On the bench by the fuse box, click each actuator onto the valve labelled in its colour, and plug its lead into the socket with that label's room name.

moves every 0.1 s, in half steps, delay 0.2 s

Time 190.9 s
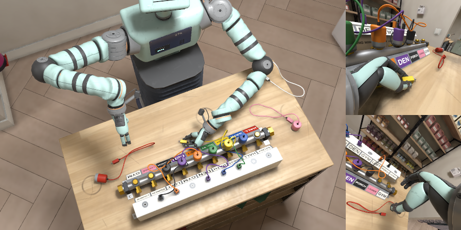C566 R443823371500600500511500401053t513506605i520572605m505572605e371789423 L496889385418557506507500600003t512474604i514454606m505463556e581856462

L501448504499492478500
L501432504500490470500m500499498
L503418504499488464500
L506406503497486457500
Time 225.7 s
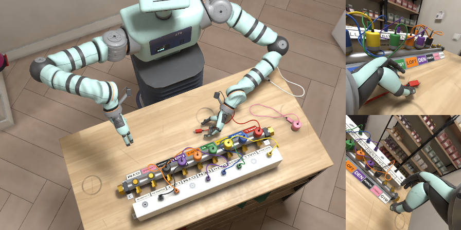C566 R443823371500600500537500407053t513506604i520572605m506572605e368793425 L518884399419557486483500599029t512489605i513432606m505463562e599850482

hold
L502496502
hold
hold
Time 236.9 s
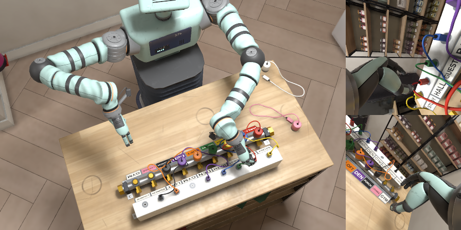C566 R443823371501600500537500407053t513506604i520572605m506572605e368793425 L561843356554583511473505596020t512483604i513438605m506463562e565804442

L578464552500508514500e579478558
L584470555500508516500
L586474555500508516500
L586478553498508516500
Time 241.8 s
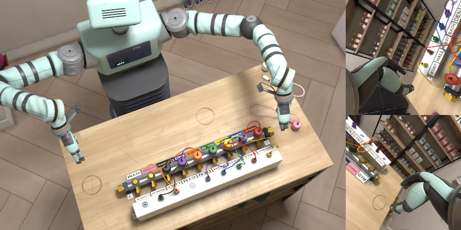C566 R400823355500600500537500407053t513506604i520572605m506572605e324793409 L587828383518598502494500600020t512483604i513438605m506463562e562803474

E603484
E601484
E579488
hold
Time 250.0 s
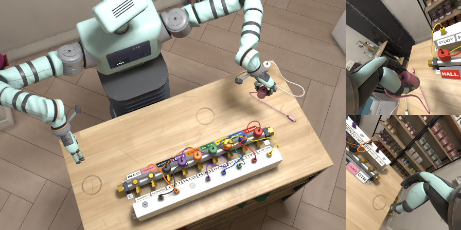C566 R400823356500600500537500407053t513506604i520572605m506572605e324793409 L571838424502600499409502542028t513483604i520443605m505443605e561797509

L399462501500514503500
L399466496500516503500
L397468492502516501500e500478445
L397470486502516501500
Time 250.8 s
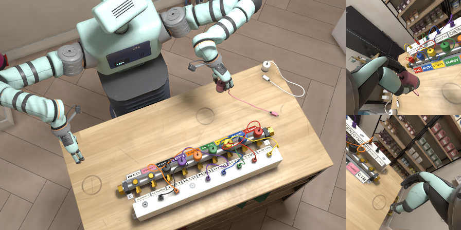C566 R399823355500600500537500407053t513506604i520572605m506572605e324793409 L528825421501600500421501562028t513483604i520443605m505443605e559788487

L401480466500516503500
L402482462502516501500
L403486457500516500500e447476408
L405490451499516502500e445490410
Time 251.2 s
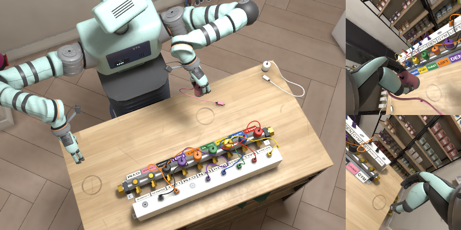C566 R399823355500600500537500407053t513506604i520572605m506572605e324793409 L506821414501600500429501570028t513483604i520443605m505443605e551779468

L410494445499516502500
L415498439499516502500
L419502434499518502500
L426508430499518502500e445534422
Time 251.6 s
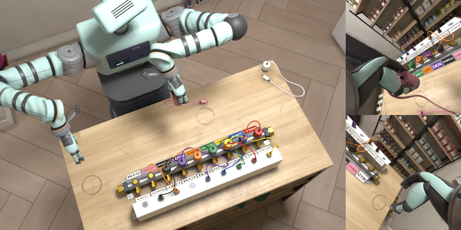C566 R399823355500600500537500407053t513506604i520572605m506572605e324793409 L486819402501600500438501578028t513483604i520443605m505443605e537777450

L434512423497516503500e445546425
L443518418497516503500e450556432
L450524413499516502500e452562439
L457530411499516502500e448572441
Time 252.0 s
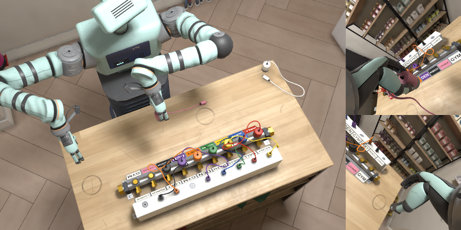C566 R399823355500600500537500407053t513506604i520572605m506572605e324793409 L472821388501600500447500585028t513483604i520443605m505443605e528782438

L463536411499516502500
L469540413497514500500
L472546416496512502500
L475556421496508502500
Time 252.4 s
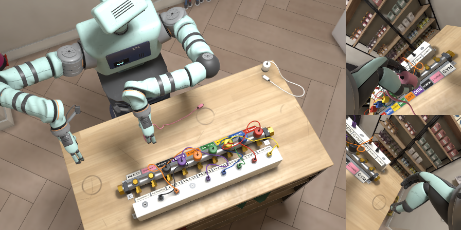C566 R399823355500600500537500407053t513506604i520572605m506572605e324793409 L462828368500600501457499590028t513483604i520443605m505443605e517796426

L480566428497504500500
L488578440
L496584455497502500500
L509582474
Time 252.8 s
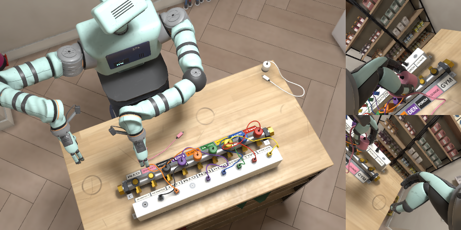C566 R399823355500600500537500407053t513506604i520572605m506572605e324793409 L456840350500600501462499593028t513483604i520443605m505443605e505809419

L522572490
L524546502
L524520509
L516506509
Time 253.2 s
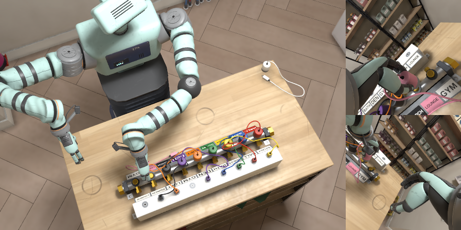C566 R399823355500600500537500407053t513506604i520572605m506572605e324793409 L458858343500600500463500593028t513483604i520443605m505443605e503820418

L508500506
L503498505
hold
L503496503
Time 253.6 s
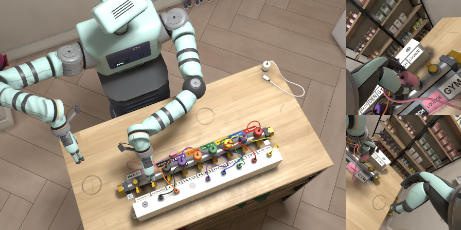C566 R399823355500600500537500407053t513506604i520572605m506572605e324793409 L461861344500600500463500593028t513483604i520443605m505443605e506822419

hold
Lt503470490i498516495m499516494
hold
hold
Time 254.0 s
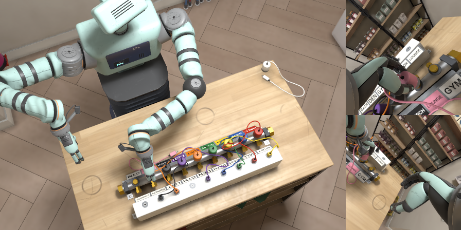C566 R399823355500600500537500407053t513506604i520572605m506572605e324793409 L461861344500600500463500593028t513483604i520443605m505443605e507822419

hold
L502496504
hold
hold
L502496504
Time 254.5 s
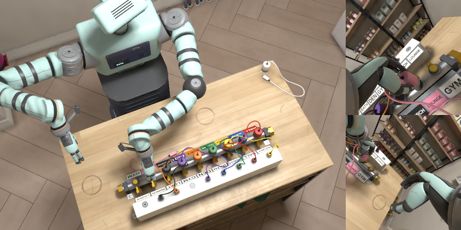C566 R399823355500600500537500407053t513506604i520572605m506572605e324793409 L461861344500600500463500593027t513483604i520443605m504444605e507822419

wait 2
L503504505498500499500
L505512504497500497500
L505514504
L502514504
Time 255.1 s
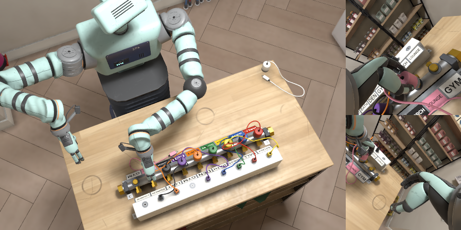C566 R399823355500600500537500407053t513506604i520572605m506572605e324793409 L462862344501600499463501593027t513483604i520443605m504444605e507823419

L502512504
L502510504
L500508503
L500508503
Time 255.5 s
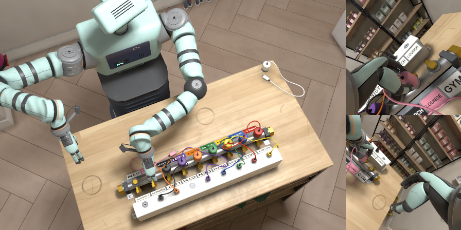C566 R399823355500600500537500407053t513506604i520572605m506572605e324793409 L462866344501600498463502593027t513483604i520443605m504444605e507825419

L502512504
L500514503
L500518503
L500522503
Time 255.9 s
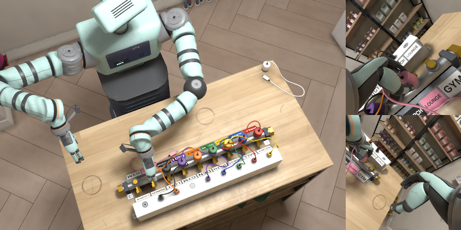C566 R399823356500600500537500407053t513506604i520572605m506572605e324793409 L462867345501600498463502593027t513483604i520443605m504444605e507826419

hold
hold
hold
L502508504
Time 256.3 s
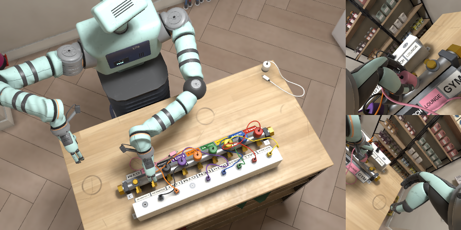C566 R399823356500600500537500407053t513506604i520572605m506572605e324793409 L462867344501600498463503593027t513483604i520443605m504444605e507826419

L502498504
L502494504
L502492504
L502492504
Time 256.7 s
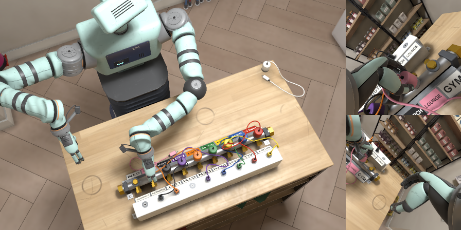C566 R399823355500600500537500407053t513506604i520572605m506572605e324793409 L462867344501600498463502593027t513483604i520443605m504444605e507826419

hold
Lt502469490i498517495m501516494
hold
Lt502470490
L499496504t501478494i498509497m500509496
L499498504t499496499i499496500m500495499
Lt499508500i499486500m500485499
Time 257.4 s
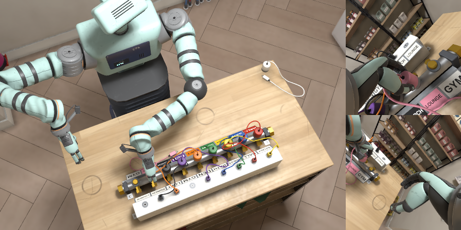C566 R399823355500600500537500407053t513506604i520572605m506572605e324793409 L462866344501600498463502593028t514484605i521443606m506444606e507825419

Lt499511500i500485499m500484499
Lt499512500i500488499
Lt499506500i500495500m500495500
L503490503t500501500i500499500m500499500
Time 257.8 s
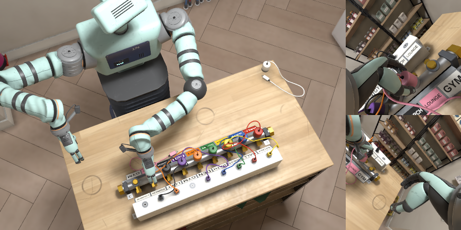C566 R399823355501600500537500407053t513506604i520572605m506572605e324793409 L462866345501600498463502593049t513491605i520430605m506430605e507825419

L502478504i500501500m500501500
L500462506
L500448503
L500440503
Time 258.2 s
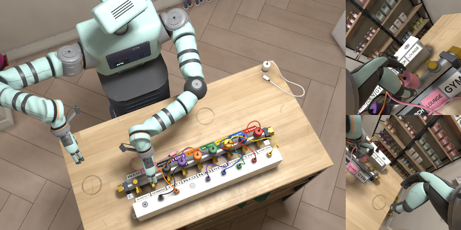C566 R399823355500600500537500407053t513506604i520572605m506572605e324793409 L462862345501600498463502593054t513494605i520428605m506428605e507823419

L502438504
L502450504
L502466504
L502480504
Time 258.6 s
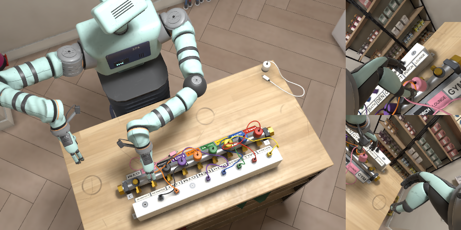C566 R399823355500600500537500407053t513506604i520572605m506572605e324793409 L462851345501600498463502593053t513494605i520428605m506428605e507818419

hold
hold
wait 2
L516480519t500503500i500497500m500497500
L533462536500502500500t500504500i500496500m500496500
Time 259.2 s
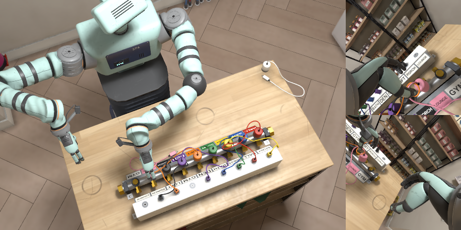C566 R399823355500600500537500407053t513506604i520572605m506572605e324793409 L462848345501600498463502593053t513494605i520428605m506428605e507816419

L547454550500506500500
L558454559500508500500
L564460567502508501500
L567468572503510500500
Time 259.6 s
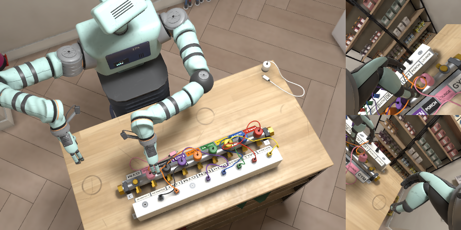C566 R399823355501600500537500407053t513506604i520572605m506572605e324793409 L469841352501600498466503594060t513497605i520424605m506424605e520812424

L570476575503514500500
L572484576503514500500
L572488576503514500500
L573490578503514500500
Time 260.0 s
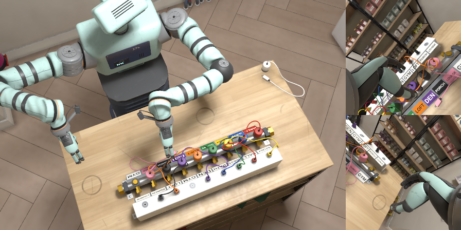C566 R399823355501600500537500407053t513506604i520572605m506572605e324793409 L484835367501600498474502597061t513497605i520424605m506424605e539811435

L575494576503514500500
L573496578502514501500
L573498578502514501500
L572500576503514500500
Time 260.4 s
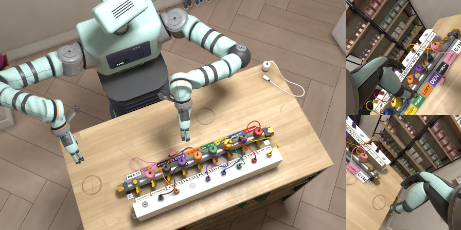C566 R399823355501600500537500407053t513506604i520572605m506572605e324793409 L500834383501600498485502599061t513497605i520424605m506424605e555812454

L572502576503514500500e543514607
L572502576503514500500e535512613
L573504578501514498500
L575506576503514500500
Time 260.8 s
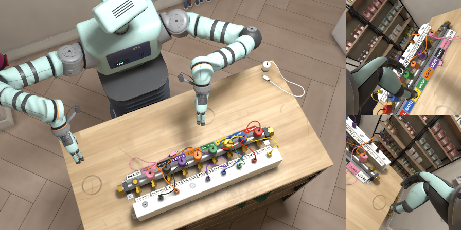C566 R399823355501600500537500407053t513506604i520572605m506572605e324793409 L515835400500600498495502600061t513497605i520424605m506424605e565814478

L575506576502514501500
L570508578502514501500
L558508570503516500500e427354627
L552508559503514497500e411350587
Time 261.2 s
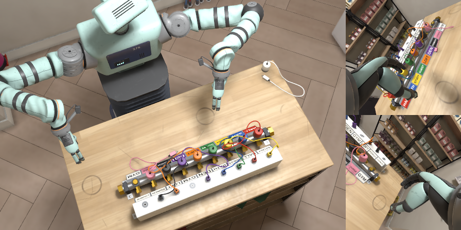C566 R400823355500600500537500407053t513506604i520572605m506572605e324793409 L532837416499600499506501600061t513497605i520424605m506424605e563804510

L558506559500510497500
L565508565498512499500
L573512572500514500500
L575514576501514498500e481514547
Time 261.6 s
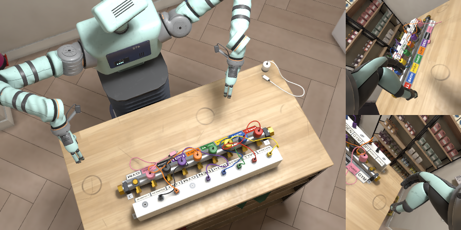C566 R399823355501600500537500407053t513506604i520572605m506572605e324793409 L544839430500600499515501599061t513497605i520424605m506424605e547782526

L572516576501514498500e494530542
L567520575503516500500e500538537
L566522574504516498500e502538528
L566524571504516498500e503536521
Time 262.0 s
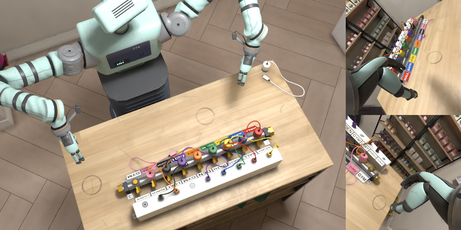C566 R400823355500600500537500407053t513506604i520572605m506572605e324793409 L559842443500600498524502597061t513497605i520424605m506424605e544785534

L565528568504516498500e507530514
L565532568504514498500e509526508
L561536564503512497500e510530506
L553540558503510497500e513538503
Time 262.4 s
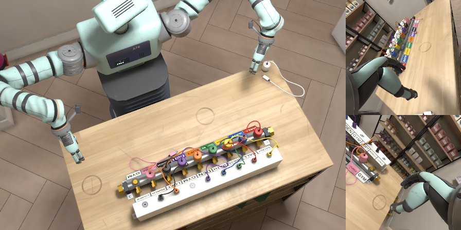C566 R400823355500600500537500407053t513506604i520572605m506572605e324793409 L575849461499600499535501594061t513497605i520424605m506424605e544794540

L547540550e513534500
L538542542503504500500e514530496
L530538533e512524495
L523532525e510518495
